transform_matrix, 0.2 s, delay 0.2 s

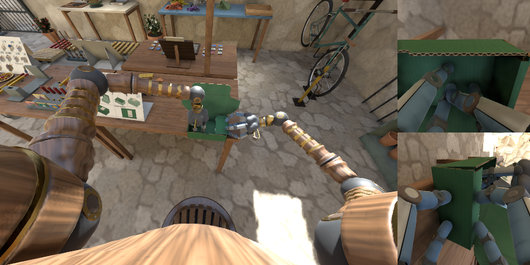R 628 -133 863, 2 92 -40, 72 27 65, 63, tips 0 -42 179, 40 -2 178, -2 40 178, -43 -1 179. L 622 61 831, 3 -3 -100, -69 73 -4, 0, tips 0 -27 161, 31 -8 189, -1 -36 190, -33 -5 190. Base. Camera 105 5 1541, 56 6 -83, 10 -99 0
right matrix: -0.699 0.715 0.019 0.628 0.298 0.267 0.916 -0.133 0.650 0.646 -0.400 0.863; gripper: 0.063; thumb: 0.000 -0.042 0.179; index: 0.040 -0.002 0.178; middle: -0.002 0.040 0.178; ring: -0.043 -0.001 0.179
left matrix: -0.727 -0.686 0.028 0.622 -0.687 0.726 -0.028 0.061 -0.001 -0.040 -0.999 0.831; gripper: 0.000; thumb: 0.000 -0.027 0.161; index: 0.031 -0.008 0.189; middle: -0.001 -0.036 0.190; ring: -0.033 -0.005 0.190
base: 0.000 0.000 0.000

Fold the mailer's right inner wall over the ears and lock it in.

right matrix: -0.714 0.699 0.031 0.630 0.454 0.428 0.782 -0.123 0.533 0.572 -0.623 0.866; gripper: 0.067; thumb: 0.000 -0.043 0.179; index: 0.042 -0.003 0.178; middle: -0.003 0.042 0.178; ring: -0.044 0.001 0.179
left matrix: -0.721 -0.693 -0.004 0.619 -0.693 0.720 -0.039 0.063 0.030 -0.026 -0.999 0.818; thumb: 0.000 -0.030 0.159; index: 0.037 -0.007 0.190; middle: -0.001 -0.033 0.190; ring: -0.043 0.007 0.191
